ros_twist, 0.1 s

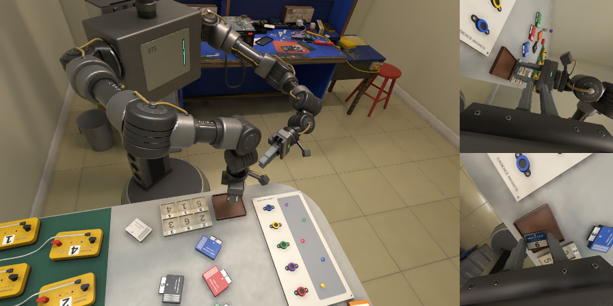R 558 -138 74, -4 3 -100, 57 -82 -5, 42. L 589 -23 165, -12 -95 -30, -5 -29 95, 16. Camera 785 -562 801, -35 58 -74, 79 60 9

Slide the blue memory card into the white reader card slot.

right_twist: {linear: {x: 0.011, y: 0.046, z: 0.064}, angular: {x: 0.10, y: 0.21, z: -1.69}}
right_gripper: {position: 0.033}
left_twist: {linear: {x: 0.000, y: 0.000, z: 0.000}, angular: {x: 0.00, y: 0.00, z: 0.00}}
left_gripper: {position: 0.016}
